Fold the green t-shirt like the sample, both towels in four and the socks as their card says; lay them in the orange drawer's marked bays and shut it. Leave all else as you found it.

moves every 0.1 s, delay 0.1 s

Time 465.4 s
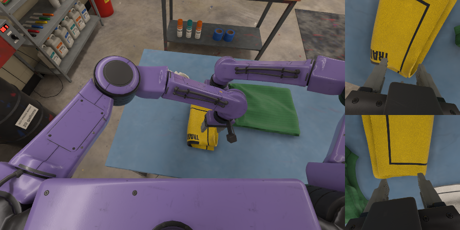C562 R543654348490600500400490500060e605562299 L542654312490599500599510501060e470568308 E500563

hold
R499500500500501500500 L498499501500501500500
R498498502500506499500 L491497504500507499500
R498497503499512498500 L483494507499514498500
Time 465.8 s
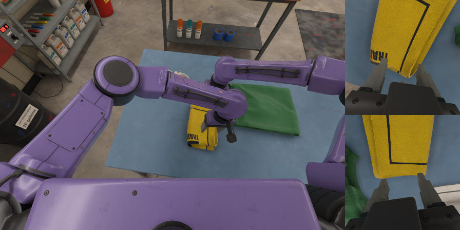C562 R543654348490600500400490500060e605562299 L542654312490599500599510500060e470568307 E500563

R496495505499517497500 L476491510499519497500
R495496505499518497497 L473490511499521497497e467496511
R495495505499518497500 L472490511499521498500e465500510
R496495505499518498500 L473491511499520498500e467499508
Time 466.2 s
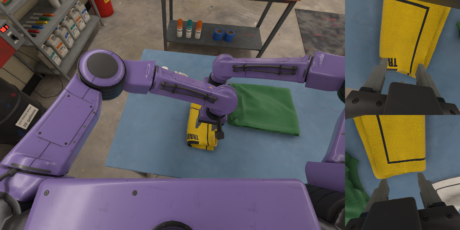C562 R542653350493600501402493517057e602559301 L535651315493600501598507481057e461566311 E500563

R497495505499518498500 L474491511499520498500e467501507
R496496505499518498500e489493505 L475491511499520498500
R495495505499518497500e489494505 L474491511499521498500
R495496504499519497500 L473492511499521498500
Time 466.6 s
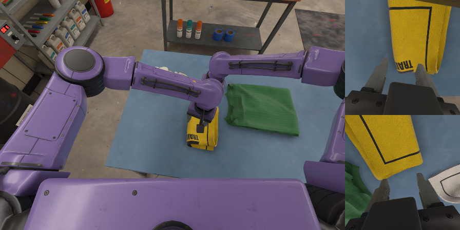C562 R541652351496600501408496538057e599557303 L526649319496600501590504457057e448567314 E500563

R496494505499518497500 L473490511499521498500
R496496505499518497497 L473492512499520498497
R495498508500518498500 L473495519499519499500
R492501511501519499500 L472499527500518500500
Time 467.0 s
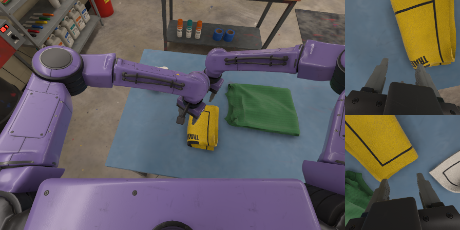C562 R539650353499600500418500558054e595555304 L516645323499600501576501435053e437567314 E500563

R491504513501519500500 L471502533501518501500
R490505513501519501500 L471504535501517501500e477511497
R490505514501519501500 L470504535501517500500
R490504514502519501500 L470503535501517500500
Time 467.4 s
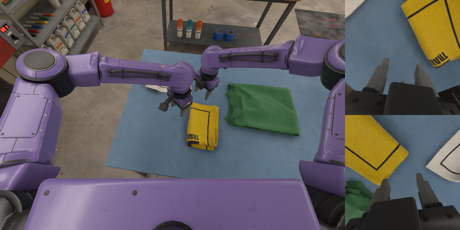C562 R536651357500600501434500575054e589554307 L507645334500600501560501420054e428568313 E500563

R490504514501519500500e486506506 L470503535501517501500
R491504513501519500500e486506506 L471503535502517501500
R491505513501519500500 L471503535502517501500
R491505514502518501497 L471503536502518500497
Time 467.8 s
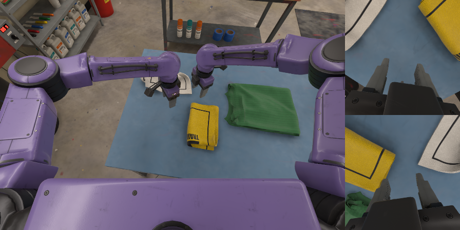C562 R533652362500600502453498588054e584556309 L496646346500600502542502409054e422572312 E500563

R490505514502518501500 L470503536501518500500e489511496
R490504514502519501500 L470503535501517500500e492512497
R490504513501519500500 L470503535501517501500e494511497
R491504513501519500500 L471503535502517501500
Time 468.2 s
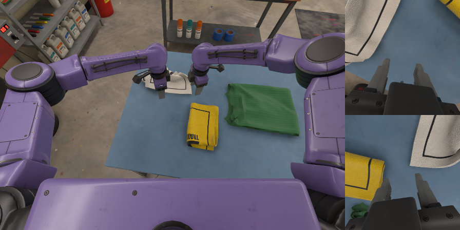C562 R530654367500600504475496597051e578557311 L486648359500600503522503402051e418575311 E500563

R491505513501518500500 L471503535502517501500
R491505514501519501500 L471503535502517500500
R491505514501519501500 L471503535502517500500
R491504513502518501500 L473503533502517500500
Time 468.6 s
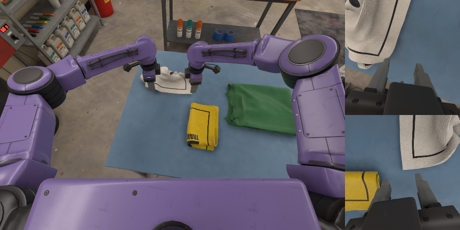C562 R526656372501600505498495600051e572560312 L476649371500600505501505400051e417578310 E500563

R493502509501512500500 L481502523501512501500e506508501
R497501504501506500500 Le503505500
hold
L501499500501500500500
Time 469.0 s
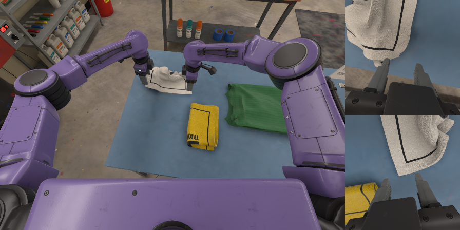C562 R524657375501600506514494599051e567562313 L468650380501600505485505401051e419580310 E500563

hold
hold
R499504501500499500500 L499504499506502498497
R500507501500498500497 L498508498511504497495
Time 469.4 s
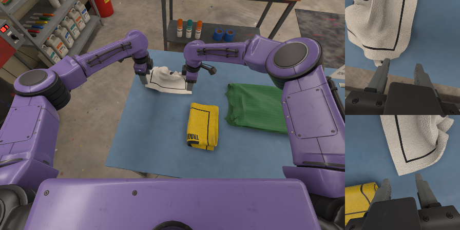C562 R524657375501600506514494599051e567561313 L468649380501600506485506401051e419580311 E500563

R500510501500497500500 L497511497516506496500
R499510501500497500500 L497511497517507495500
R499510501500497500500 L498511497517507495500
R499511501500497500500 L498511497517507495496e472511483
